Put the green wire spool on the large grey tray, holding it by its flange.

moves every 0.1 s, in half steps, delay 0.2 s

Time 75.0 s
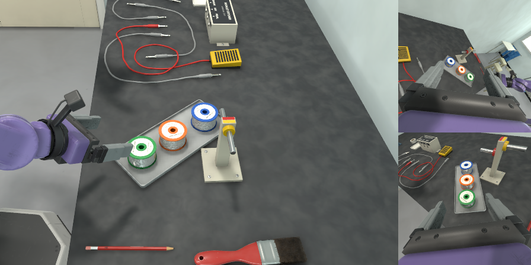C547 R467644377556557560574499432094e391550310 L471597457568543440455460420094e369624509

hold
hold
hold
hold
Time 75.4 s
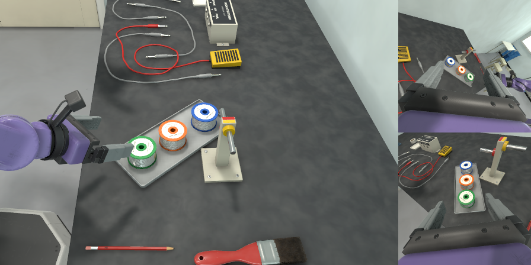C547 R468644377556557560574499432094e391550310 L470597457568543440455460420094e369624509

hold
hold
hold
hold
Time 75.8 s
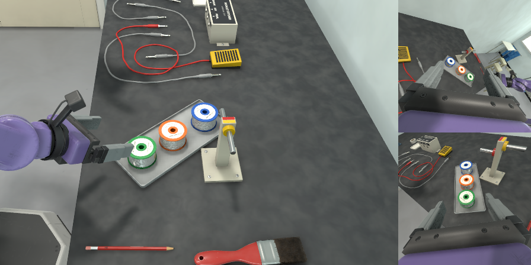C547 R468644377556557560574499432094e391550310 L471597457568543440455460420094e369624509

done
